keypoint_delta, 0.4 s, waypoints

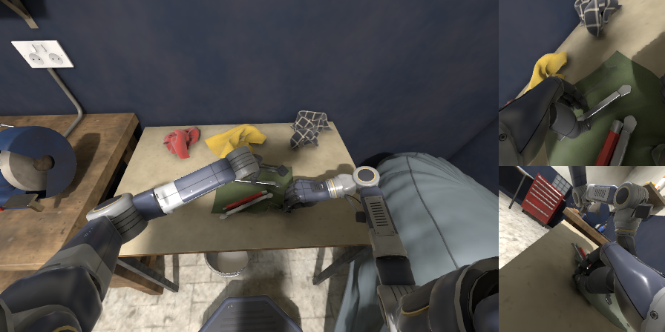R 125 578 307, -53 85 -2, -85 -53 -3, 0, tips 16 47 123, 22 58 126, 4 44 124, -13 47 122, -28 49 109. L 20 576 426, 0 100 0, -21 0 -98, 26, tips 15 -26 124, 21 -67 126, 4 -68 126, -13 -68 121, -28 -70 109. Base. Head -3 50. Camera 1402, 0 77 64, 100 0 0

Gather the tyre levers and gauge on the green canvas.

R500500500t502518492i499486495m500497498r500500500l500501500 L496489496502499505500499496t500500500i500500500m500500500r500501500l500500500 B500500500
